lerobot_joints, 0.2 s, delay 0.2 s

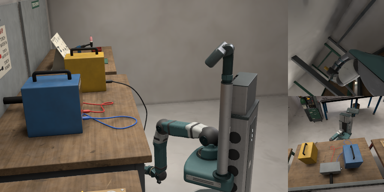R joints 18 91 90 -86 -88, 621 -219 276, 57 -82 -9, 82 57 -3, 15, tips 15 31 124, 22 61 125, 4 61 125. Torso joints 228. Base. Camera -412 1584 1507, 46 -83 -32, -88 -47 -3
{"j1.pos": 18.1, "j2.pos": 90.7, "j3.pos": 90.3, "j4.pos": -85.8, "j5.pos": -88.0, "grip.pos": 16, "thumb_x.pos": 15.5, "thumb_y.pos": 30.8, "thumb_z.pos": 123.7, "index_x.pos": 21.7, "index_y.pos": 60.8, "index_z.pos": 124.7, "middle_x.pos": 4.0, "middle_y.pos": 61.5, "middle_z.pos": 125.4, "t1.pos": 228.4, "forward.pos": 0.0, "left.pos": 0.0, "turn_left.pos": 0.0}

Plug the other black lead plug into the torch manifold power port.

{"j1.pos": 19.0, "j2.pos": 71.2, "j3.pos": 109.9, "j4.pos": -79.3, "j5.pos": -71.4, "grip.pos": 0, "thumb_x.pos": 19.1, "thumb_y.pos": 63.2, "thumb_z.pos": 109.1, "index_x.pos": 20.1, "index_y.pos": 40.5, "index_z.pos": 116.1, "middle_x.pos": 4.6, "middle_y.pos": 47.6, "middle_z.pos": 119.1, "t1.pos": 228.4, "forward.pos": -0.1, "left.pos": 0.0, "turn_left.pos": 0.0}
